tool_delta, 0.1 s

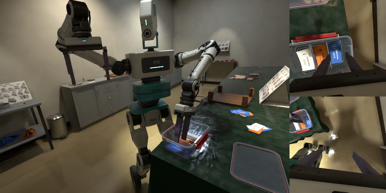R -236 87 576, 0 100 0, -93 0 -37, 128. L 143 403 562, -23 95 -23, -66 -32 -68, 62. Base. Camera 464, -2 30 95, 100 8 0

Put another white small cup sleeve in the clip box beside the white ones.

R500500500 L501500467500500500500 B500500500
